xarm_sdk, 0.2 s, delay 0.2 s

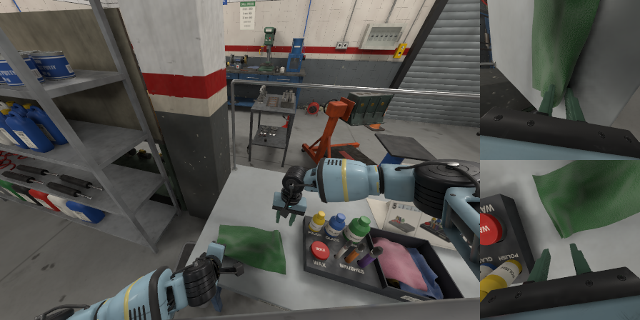R 436 -197 880, -10 3 -99, 32 95 0, 39. L 354 49 824, 62 -18 -76, -73 24 -64, 20. Base. Camera 97 -5 1455, 79 -4 -62, -5 -100 0
right.set_servo_cartesian([435.6, -197.1, 880.3, -179.8, -6.2, 161.6])
right.set_gripper_position(299)
left.set_servo_cartesian([354.4, 48.5, 824.1, -139.9, 1.0, -107.5])
left.set_gripper_position(158)
base.move(0.0, 0.0, 0.0)

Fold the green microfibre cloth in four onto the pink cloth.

right.set_servo_cartesian([435.6, -197.2, 880.5, -179.7, -6.1, 161.7])
left.set_servo_cartesian([353.4, 48.5, 825.8, -140.0, 1.0, -107.5])
base.move(0.0, -0.1, 0.0)
